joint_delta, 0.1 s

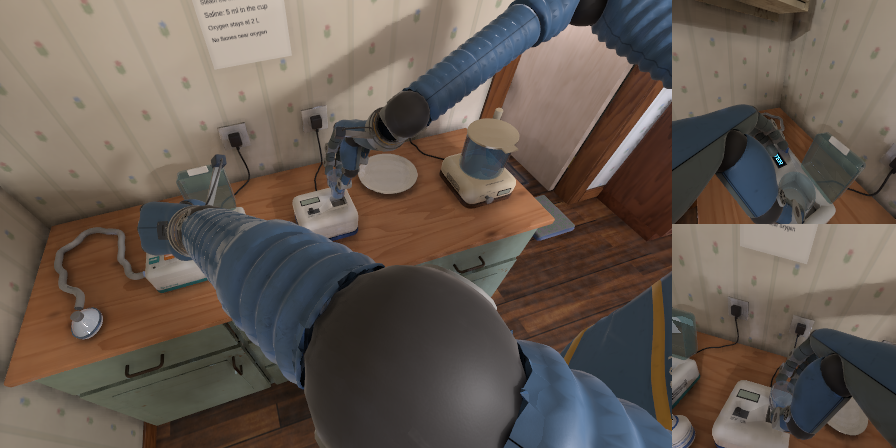R joints 107 40 62 104 -123 -75 129, 788 -272 980, 23 19 -95, 64 -77 0, 43, tips 26 40 197, 42 109 200, 11 108 199, -18 68 91. L joints 111 -4 18 58 101 8 -60, 1014 17 998, 29 -57 -77, -88 -47 1, 107, tips 26 -9 198, 42 -141 200, 11 -141 199, -18 -65 106. Torso joints 282. Camera 463 306 1590, 32 -55 -77, -89 -46 -4

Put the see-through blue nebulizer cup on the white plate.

R501502500502500500499485t502523495i498488498m500489497r499501499 L500500499500500499501501t500500500i500500500m500500500r500500500
